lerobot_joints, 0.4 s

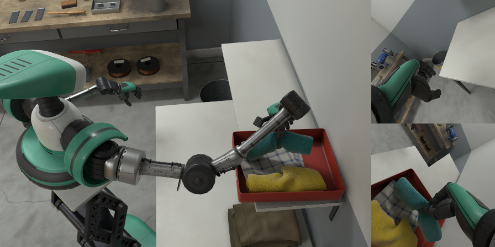R joints 73 58 -18 57 74 -110 -73, 480 -533 1340, 13 -20 -97, 50 86 -11, 3, tips 24 30 126, 21 51 126, 4 47 125, -13 47 122, -27 49 109. L joints -5 36 -13 116 14 -59 29, 454 249 995, 14 0 -99, -99 0 -14, 43, tips 15 -18 124, 21 -76 125, 4 -76 125, -13 -76 121, -28 -78 109. Torso joints 458. Base. Camera -247 -883 2241, 45 50 -74, 69 -72 -6
{"right_j1.pos": 72.6, "right_j2.pos": 57.7, "right_j3.pos": -17.8, "right_j4.pos": 57.2, "right_j5.pos": 74.1, "right_j6.pos": -109.9, "right_j7.pos": -72.9, "right_grip.pos": 4, "right_thumb_x.pos": 23.9, "right_thumb_y.pos": 30.2, "right_thumb_z.pos": 125.6, "right_index_x.pos": 20.8, "right_index_y.pos": 50.7, "right_index_z.pos": 125.7, "right_middle_x.pos": 4.4, "right_middle_y.pos": 46.5, "right_middle_z.pos": 125.3, "right_ring_x.pos": -12.8, "right_ring_y.pos": 47.2, "right_ring_z.pos": 122.0, "right_little_x.pos": -27.3, "right_little_y.pos": 48.9, "right_little_z.pos": 109.4, "left_j1.pos": -4.6, "left_j2.pos": 36.3, "left_j3.pos": -12.5, "left_j4.pos": 116.2, "left_j5.pos": 14.2, "left_j6.pos": -59.1, "left_j7.pos": 29.2, "left_grip.pos": 45, "left_thumb_x.pos": 14.8, "left_thumb_y.pos": -17.6, "left_thumb_z.pos": 124.2, "left_index_x.pos": 21.1, "left_index_y.pos": -75.8, "left_index_z.pos": 125.2, "left_middle_x.pos": 4.1, "left_middle_y.pos": -76.3, "left_middle_z.pos": 125.4, "left_ring_x.pos": -12.6, "left_ring_y.pos": -76.1, "left_ring_z.pos": 121.4, "left_little_x.pos": -27.9, "left_little_y.pos": -78.2, "left_little_z.pos": 109.0, "t1.pos": 457.7, "forward.pos": 0.0, "left.pos": 0.0, "turn_left.pos": 0.0}

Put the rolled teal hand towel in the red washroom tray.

{"right_j1.pos": 68.1, "right_j2.pos": 57.7, "right_j3.pos": -17.8, "right_j4.pos": 57.8, "right_j5.pos": 75.1, "right_j6.pos": -108.7, "right_j7.pos": -77.2, "right_grip.pos": 0, "right_thumb_x.pos": 16.1, "right_thumb_y.pos": 48.9, "right_thumb_z.pos": 120.0, "right_index_x.pos": 20.2, "right_index_y.pos": 42.5, "right_index_z.pos": 122.2, "right_middle_x.pos": 4.5, "right_middle_y.pos": 42.8, "right_middle_z.pos": 124.1, "right_ring_x.pos": -12.8, "right_ring_y.pos": 47.1, "right_ring_z.pos": 122.0, "right_little_x.pos": -27.1, "right_little_y.pos": 49.6, "right_little_z.pos": 109.4, "left_j1.pos": -4.6, "left_j2.pos": 36.3, "left_j3.pos": -12.5, "left_j4.pos": 116.2, "left_j5.pos": 14.2, "left_j6.pos": -59.0, "left_j7.pos": 29.2, "left_grip.pos": 45, "left_thumb_x.pos": 14.8, "left_thumb_y.pos": -17.3, "left_thumb_z.pos": 124.2, "left_index_x.pos": 21.1, "left_index_y.pos": -76.4, "left_index_z.pos": 125.3, "left_middle_x.pos": 4.3, "left_middle_y.pos": -76.9, "left_middle_z.pos": 124.9, "left_ring_x.pos": -12.6, "left_ring_y.pos": -76.1, "left_ring_z.pos": 121.4, "left_little_x.pos": -27.8, "left_little_y.pos": -78.4, "left_little_z.pos": 109.0, "t1.pos": 457.7, "forward.pos": 0.0, "left.pos": 0.0, "turn_left.pos": 0.0}
